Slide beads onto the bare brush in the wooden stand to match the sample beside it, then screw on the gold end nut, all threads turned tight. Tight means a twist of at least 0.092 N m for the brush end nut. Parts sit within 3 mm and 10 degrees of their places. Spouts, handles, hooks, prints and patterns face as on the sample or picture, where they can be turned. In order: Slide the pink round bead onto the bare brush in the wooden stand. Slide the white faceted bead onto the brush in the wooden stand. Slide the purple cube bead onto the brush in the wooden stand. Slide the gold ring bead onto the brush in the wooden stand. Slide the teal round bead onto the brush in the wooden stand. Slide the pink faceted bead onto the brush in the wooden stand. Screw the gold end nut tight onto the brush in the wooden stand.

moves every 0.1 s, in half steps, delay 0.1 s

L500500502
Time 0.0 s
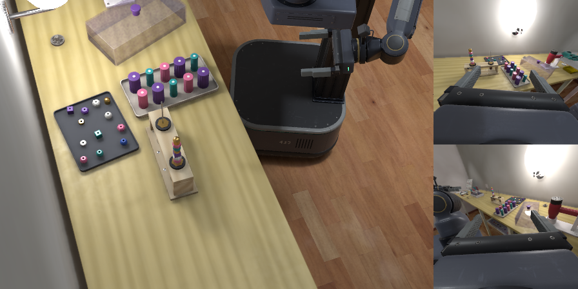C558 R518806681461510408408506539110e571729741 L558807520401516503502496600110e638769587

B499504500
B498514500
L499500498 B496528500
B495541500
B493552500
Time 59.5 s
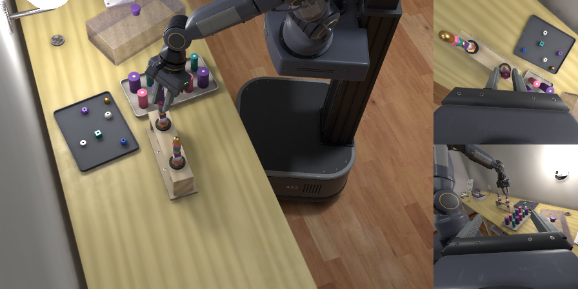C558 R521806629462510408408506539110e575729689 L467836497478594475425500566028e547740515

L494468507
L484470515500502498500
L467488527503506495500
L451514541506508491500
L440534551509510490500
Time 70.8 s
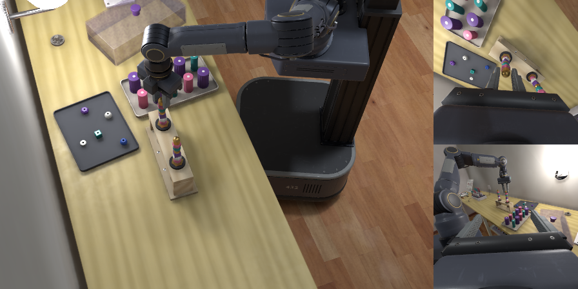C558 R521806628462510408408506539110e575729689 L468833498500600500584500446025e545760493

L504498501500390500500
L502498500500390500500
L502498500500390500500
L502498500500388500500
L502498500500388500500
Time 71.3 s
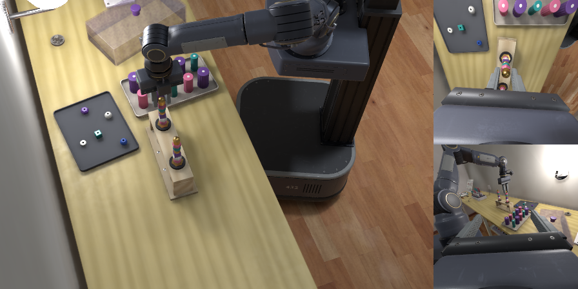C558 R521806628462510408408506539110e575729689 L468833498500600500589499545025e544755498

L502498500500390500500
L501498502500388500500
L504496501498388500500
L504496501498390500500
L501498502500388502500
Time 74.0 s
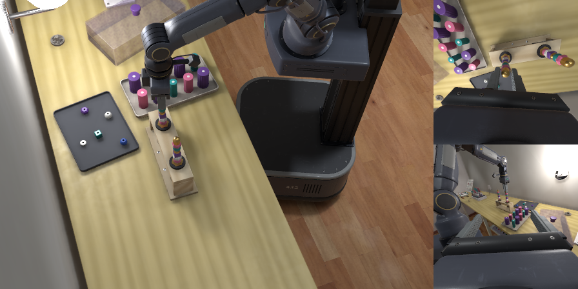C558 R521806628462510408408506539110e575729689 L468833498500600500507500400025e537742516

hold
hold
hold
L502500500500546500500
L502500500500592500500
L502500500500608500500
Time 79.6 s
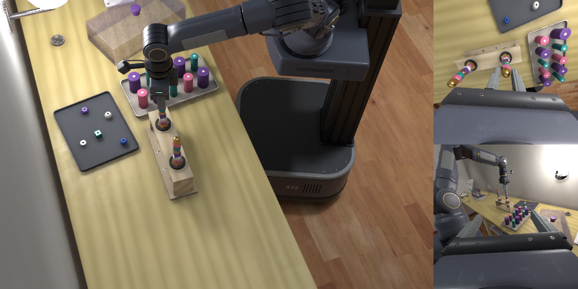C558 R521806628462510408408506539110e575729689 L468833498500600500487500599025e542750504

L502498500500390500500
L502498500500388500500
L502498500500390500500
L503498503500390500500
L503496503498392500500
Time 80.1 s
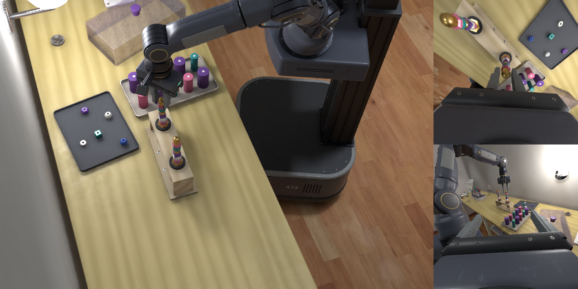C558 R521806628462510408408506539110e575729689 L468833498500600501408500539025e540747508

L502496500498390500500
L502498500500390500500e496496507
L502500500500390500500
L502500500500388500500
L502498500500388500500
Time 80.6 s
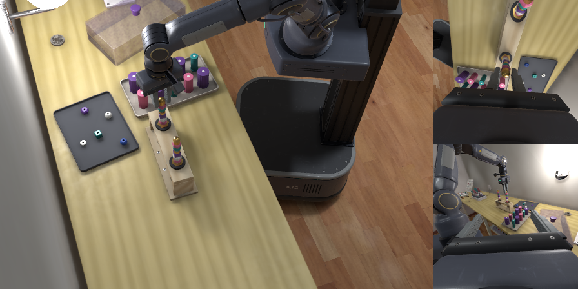C558 R521806628462510408408506539110e575729689 L468833498500600500419500442025e539744512

L502496500500388500500
L502496500500388500500
L502498500500398500500
L502498500500434500500
L501498502500476500500
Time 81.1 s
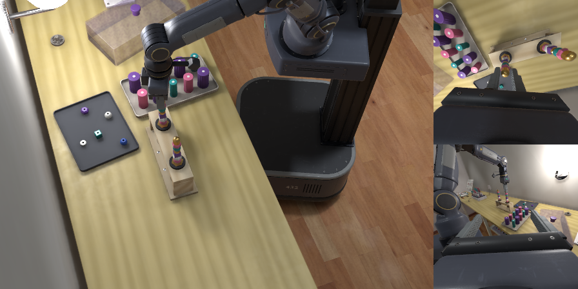C558 R521806629462510408408506539110e575729689 L468833498500600500503500400025e537743516

hold
L504500501500502500488
hold
L502498500
hold
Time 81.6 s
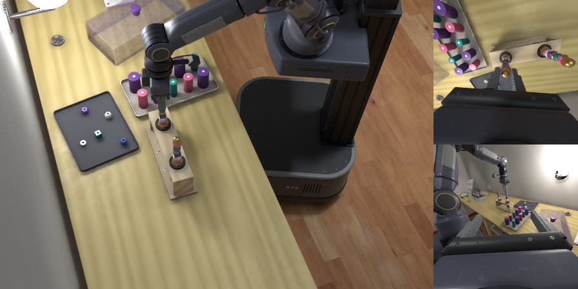C558 R521806628462510408408506539110e575729689 L468833498500600500507500400020e537742516

hold
L502498500
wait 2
L502498500500544502500
L502498500500590502500
L502498500500610500500
L502498500500612500500
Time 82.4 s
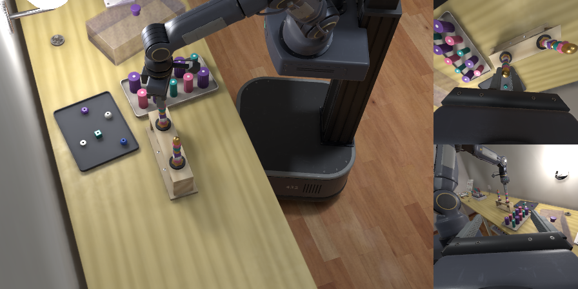C558 R521806629462510408408506539110e575729689 L468833498500600500475500403017e538743515

L502498500500612502500
L502498500500614502500
L502498500500610500500
L502498500500610500500
L502498500500610502500
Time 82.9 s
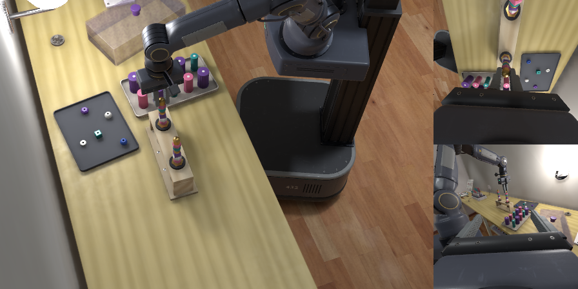C558 R521806628462510408408506539110e575729689 L468833498500600500404500473017e539745511

L501498502500612502500
L501498502500610500500
L502498500500610500500
L502498500500610500500
L502498500500610502500e509514480
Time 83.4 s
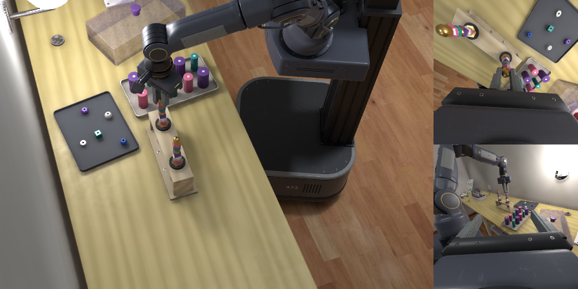C558 R521806628462510408408506539110e575729689 L468833498500600500427500569017e541747507

L502498500500610502500
L502498500500612500500
L502498500500612500500
L502498500500610500500
L502498500500610500500
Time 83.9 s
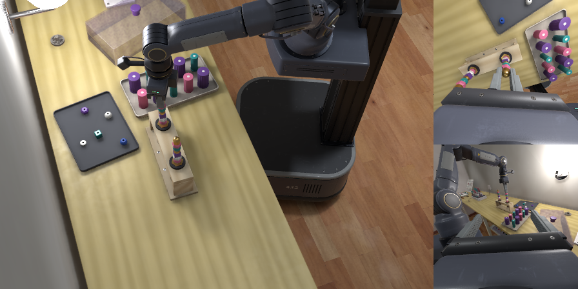C558 R521806628462510408408506539110e575729689 L468833498500600500522500598017e543751502

L502498500500610500500
L502498500500610502500
L502498500500612502500
L502498500500612500500
L502498500500612500500
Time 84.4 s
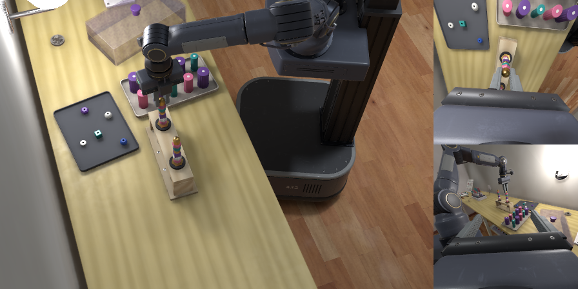C558 R521806628462510408408506539110e575729689 L468833498500600500595500532017e544755498

L502498500500610502500
L502498500500610502500
L502498500498612500500
L501498502498610500500
L502498500500610500500
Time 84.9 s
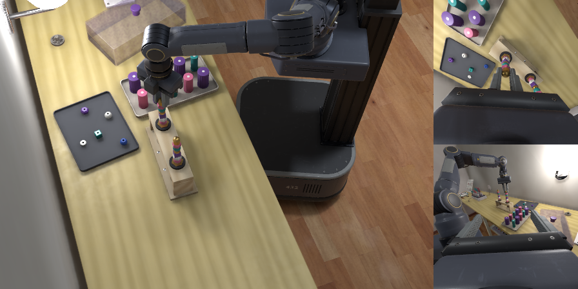C558 R521806628462510408408506539110e575729689 L468833498500600500576500434017e545760493

L504498501500602500510
L504498501500566500508
hold
L502498500500504500500
hold
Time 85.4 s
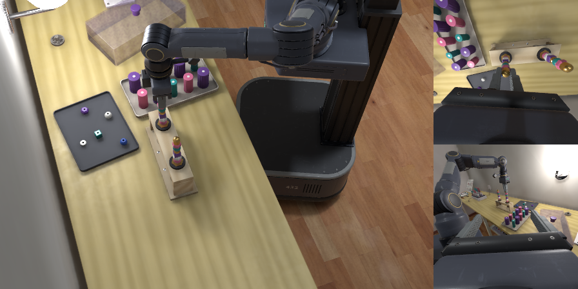C558 R521806628462510408408506539110e575729689 L468833498500600500516500401025e545764490

hold
L501498502500492500500
L501498502500454500500
L502496500500412500500
L504496501500392500500
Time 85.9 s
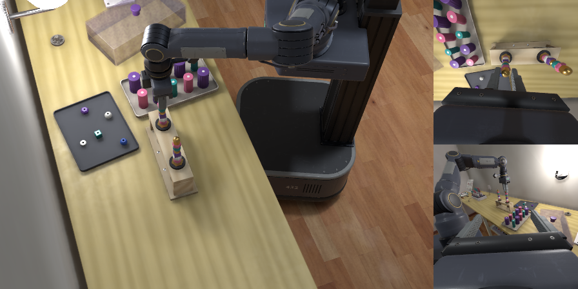C558 R521806628462510408408506539110e575729689 L468833498500600500529500404025e545763491

L504498501500390500500
L501498502500388500500
L501498502500388500500
L502498500500390500500
L504498501500388500500e499486512
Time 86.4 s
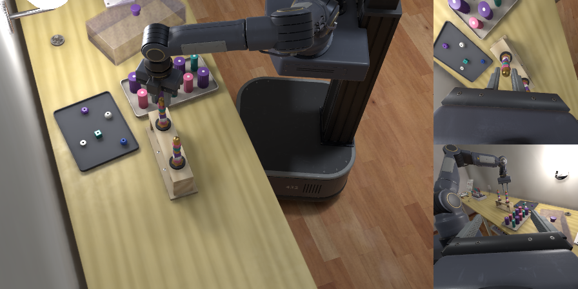C558 R521806628462510408408506539110e575729689 L468833498500600500597500474025e544757496

L502498500500388500500
L502498500500390500500
L502498500498390500500
L503498503498388500500
L503498503500388500500
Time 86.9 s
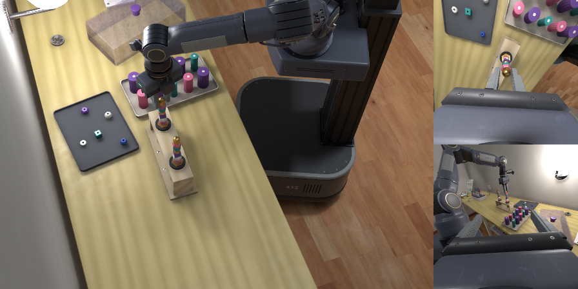C558 R521806628462510408408506539110e575729689 L468833498500600500572500570025e543753500

L502496500500390502500
L502496500500388502500
L502498500500390500500
L502498500500388500500
L502498500500390500500
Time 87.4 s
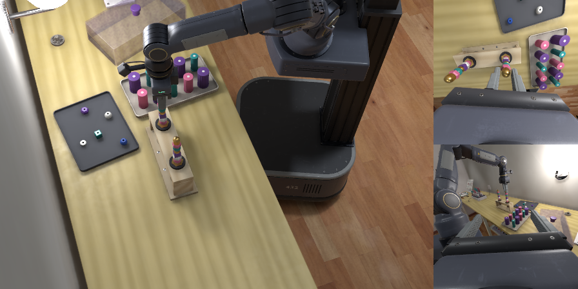C558 R521806628462510408408506539110e575729689 L468833498500600500476500597025e542749505

L504498501500388500500
L502498500500390500500
L501498502500390500500
L502498500500388500500
L504498501500388500500
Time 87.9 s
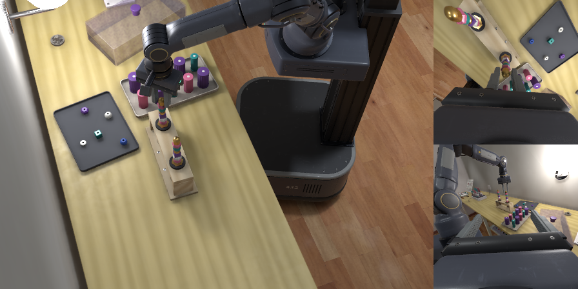C558 R521806628462510408408506539110e575729689 L468833498500600500405500530025e540746509

L502498500500388500500
L501498502500390500500
L502498500500390500500
L504498501500390500500
L502498500500390500500
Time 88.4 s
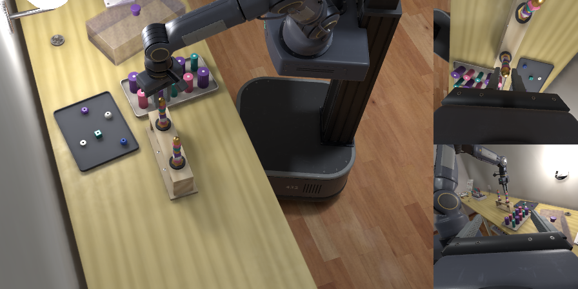C558 R521806628461510408408506539110e575729689 L468833498500600500426500433025e539744513

L502498500500388500500
L502498500500398500500
L502498500500436500500
L502498500500476500500
hold
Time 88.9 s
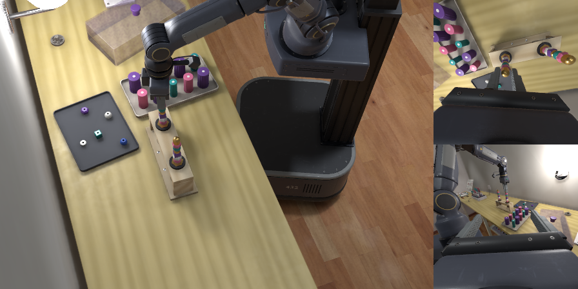C558 R521806629462510408408506539110e575729689 L468833498500600500505500400025e537742517

L504498501500500500488
hold
hold
hold
hold
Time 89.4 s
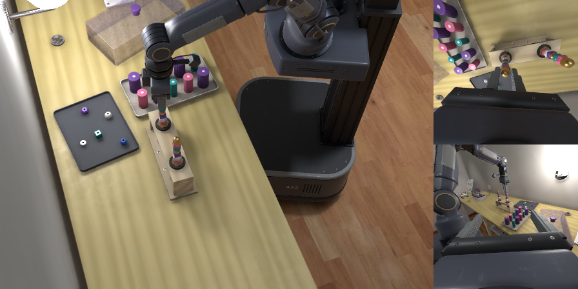C558 R521806628462510408408506539110e575729689 L468833498500600500507500400020e537742517

hold
hold
hold
L501500502500546500500
L501500502500592500500
L502500500500610500500e507510479
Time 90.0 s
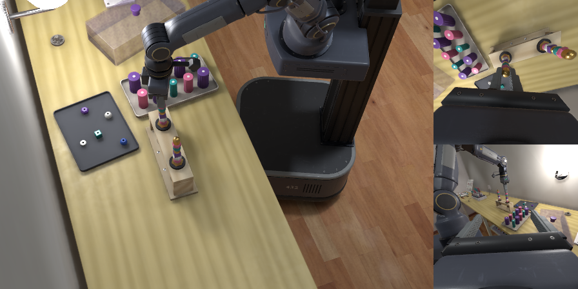C558 R521806629462510408408506539110e575729689 L468833498500600500485500401017e538742516

L502498500500612500500
L502498500500612500500
L502498500500612500500
L502498500500612500500
L502498500500608500500
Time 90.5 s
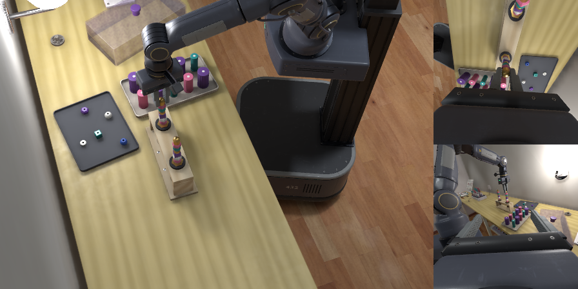C558 R521806629462510408408506539110e575729689 L468833498500600500407500463017e539744512

L502498500500610500500
L502498500500612500500
L502498500500614500500
L504498501500612500500
L504498501500612502500
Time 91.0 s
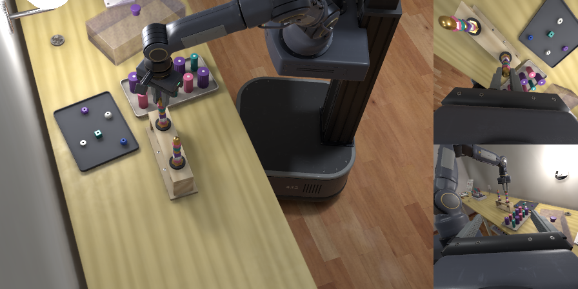C558 R521806628462510408408506539110e575729689 L468833498500600500421500561017e541747508

L502498500500610502500
L502498500498610500500
L502498500498610500500
L502498500500612500500e505518479
L502498500500610500500
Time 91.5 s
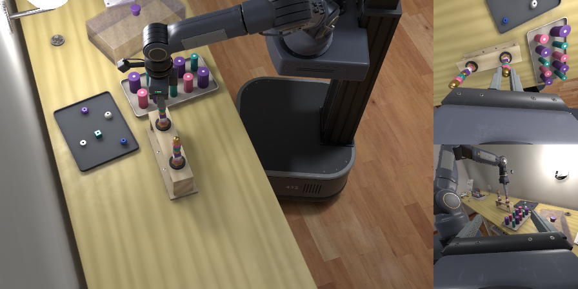C558 R521806629462510408408506539110e575729689 L468833498500600500511500599017e542750504

L502498500500610500500
L502498500500610500500
L502498500500610502500
L502498500500614502500
L502498500500610500500
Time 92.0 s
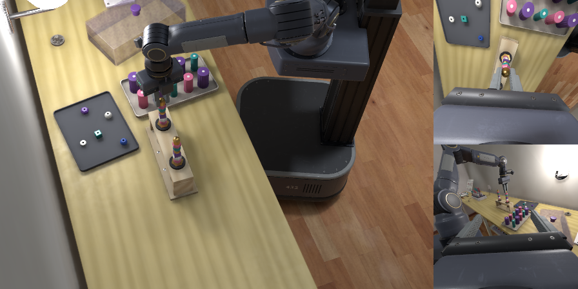C558 R521806628462510408408506539110e575729689 L468833498500600500591500542017e544754499

L502498500500612500500
L502498500500612500500
L502498500500610502500
L502498500500610502500
L501498502500612500500
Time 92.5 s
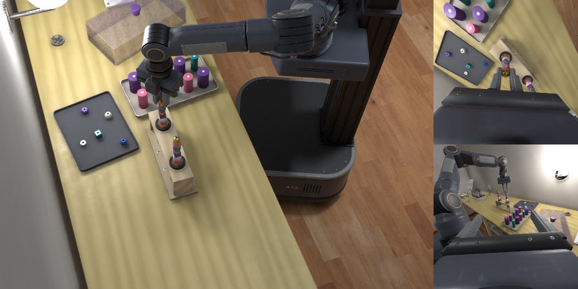C558 R521806628462510408408506539110e575729689 L468833498500600500582500443017e545759494

L501498502500610500500
L502498500500602500510
L502498500500566500508
L502498500500524500500
L504498501500504502500
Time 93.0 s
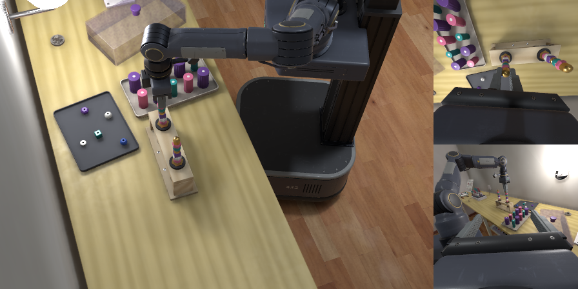C558 R521806628462510408408506539110e575729689 L468833498501600500516500401018e545764490

hold
hold
L501498502500492500500
L501498502500454500500
L502498500500414500500
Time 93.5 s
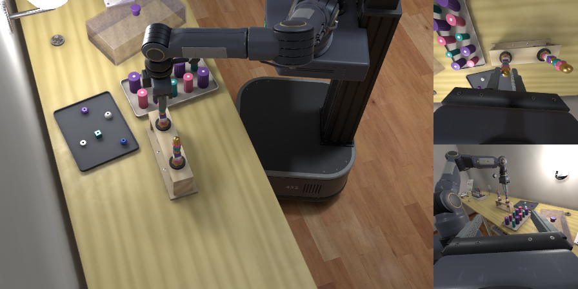C558 R521806628462510408408506539110e575729689 L468833498500600500522500402025e546764490

L502498500500394500500
L501498502500392500500
L502498500500388500500
L502498500500388500500
L504498501500388500500
